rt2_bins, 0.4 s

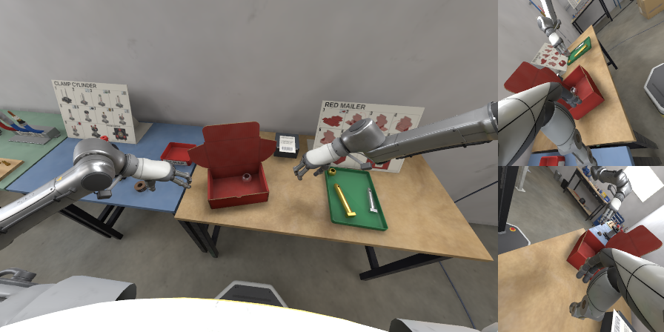R 560 -176 132, 15 4 -99, -21 98 1, 48, tips 13 19 134, 26 83 136, 7 83 135, -11 43 72. L 437 320 152, 16 6 -98, -34 94 0, 104, tips 9 10 133, 25 -111 135, 7 -113 135, -11 -43 71. Base. Head 6 50. Camera 131 9 671, 64 7 -77, 11 -99 0

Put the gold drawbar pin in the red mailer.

0 119 59 116 125 145 124 137 128 128 128 128 128 128 128 128 128 128 128 128 128 128 128 128 128 128 0 128 128 128 128 128 128 128 128 128 128 128 128 128 128 128 128 128
